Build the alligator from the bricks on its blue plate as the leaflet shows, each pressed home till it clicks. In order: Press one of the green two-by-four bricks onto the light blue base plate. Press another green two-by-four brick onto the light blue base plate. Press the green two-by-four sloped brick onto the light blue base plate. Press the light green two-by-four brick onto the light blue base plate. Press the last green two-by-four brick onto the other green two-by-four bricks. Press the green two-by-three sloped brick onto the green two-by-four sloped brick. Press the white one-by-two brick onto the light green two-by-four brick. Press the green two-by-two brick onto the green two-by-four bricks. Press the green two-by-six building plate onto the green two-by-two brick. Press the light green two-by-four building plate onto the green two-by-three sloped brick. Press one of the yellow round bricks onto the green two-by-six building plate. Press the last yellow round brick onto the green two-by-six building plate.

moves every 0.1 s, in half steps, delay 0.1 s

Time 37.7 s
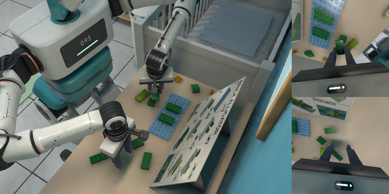C553 R471719347501600500454500411055e398655325 L499731427500596527400500499031e531644474

L518496390498544499500e465508415
L518500398496542499500
L518506409496540499500
L516512431498534499500
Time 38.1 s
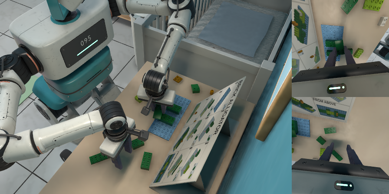C553 R471719347501600500454500411055e398655325 L503730400508597525406499535031e521647450

L512518453498524499500
L508516477498512499500
L502512494499504497500
L500508500
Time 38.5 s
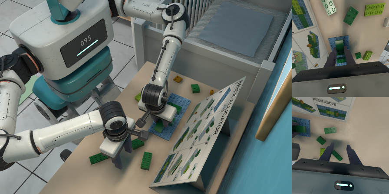C553 R471719347501600500454500411055e398655325 L505733391512597523413499549031e518650446

hold
L502500501
hold
hold
hold
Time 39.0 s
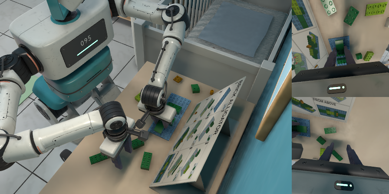C553 R471719347501600500454500411055e398655325 L505734392513597523413500549031e518650446

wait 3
L502504501
L502510501497500501500
L502522501
L500530500
L499524502
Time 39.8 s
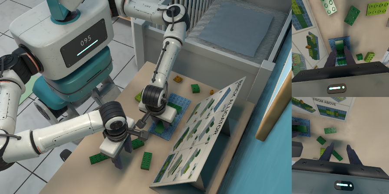C553 R471719347501600500454500411055e398655325 L505738392512597522413500549031e519653446

L502510505
L503504503
L502504501
L500506500
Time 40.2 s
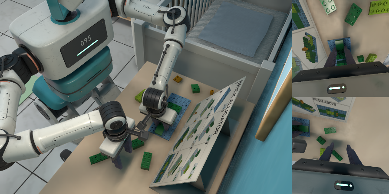C553 R471719347501600500454500411055e398655325 L506740392512597521413500549031e519653446

L500506500
hold
hold
L500514500e499502497
L501524503e498504495
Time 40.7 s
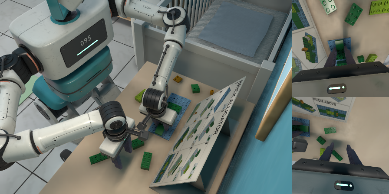C553 R470719347501600500454500411055e398655325 L506740392513597522413500549031e519653446

L501530503e499514496
L501534503e501516498
Le501514498
L501532504
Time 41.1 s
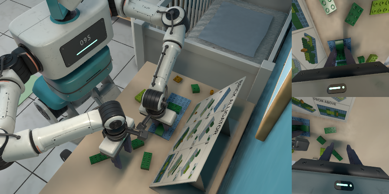C553 R470719347501600500454500411055e398655325 L506741392513597522413501549031e519653445

hold
hold
L501516503
L500502500501500503524
L500500500
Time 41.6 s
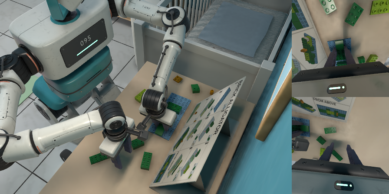C553 R471719347501600500454500411055e398655325 L506741392513597522413500549031e519653446

L500500500500500500500
hold
hold
hold
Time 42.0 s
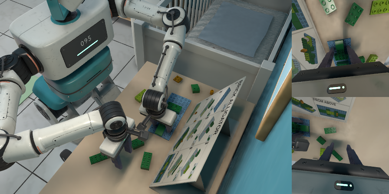C553 R471719347501600500454500411055e398655325 L506741392513597522413500549055e519653446

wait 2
L500484500
L499468504
L491458520
L478458543499502502485
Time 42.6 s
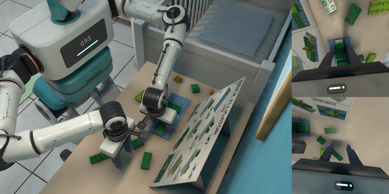C553 R471719347501600500454500411055e398655325 L505737393513597522413500549055e520650448

L464466570497506503500
L454480592492510506500e535468574
L449490601488514509500e540476591
L446496602487518512500e538490596
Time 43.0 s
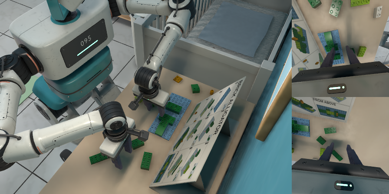C553 R471719347501600500454500411055e398655325 L497730410512598516416501555040e527643464

L450502592485520514500e531500596
L454506581486520516500e524510592
L465512562489518513500
L477518541493512508500
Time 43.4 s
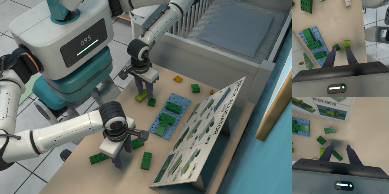C553 R471719347501600500454500411055e398655325 L487731429503600502425501566040e533645484

L488518521498506506500
L495512507
L499506502
hold
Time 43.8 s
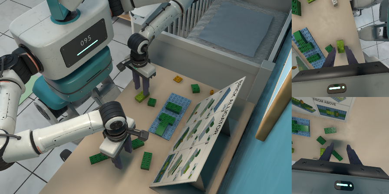C553 R471719347501600500454500411055e398655325 L484734433500600500428500570040e534647486

hold
L502508501500500500506
L501518503
L501526503
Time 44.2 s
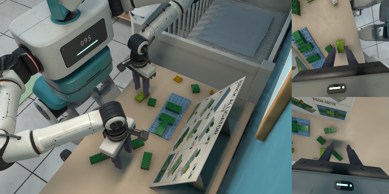C553 R471719347501600500454500411055e398655325 L484735434500600500428500570040e534648486

L499530502
L500530500
L500526500
L500518500
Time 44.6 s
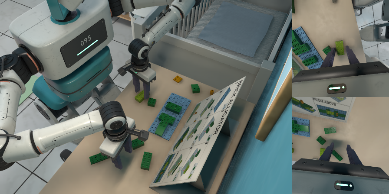C553 R471719347501600500454500411055e398655325 L484742434500600500428500569046e535652485

L500510500
hold
hold
hold
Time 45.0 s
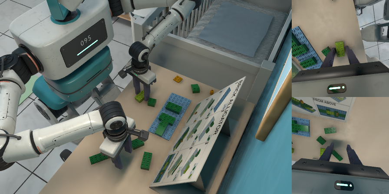C553 R471719347501600500454500411055e398655325 L485744434500600500428500569046e535653485

L500500500500500500460
L500500500500500500460
L500500500500500500460
hold
hold
L500500500500500500469
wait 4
L500486500
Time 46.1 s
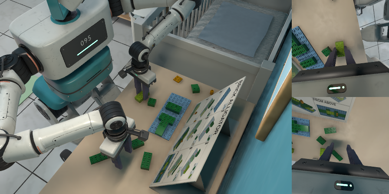C553 R471719347501600500454500411055e398655325 L485744434500600500428500569031e535653485

L503472499
L518460496500496500500
L538456495500492500500e497474533
L566464488500488500500e497478544
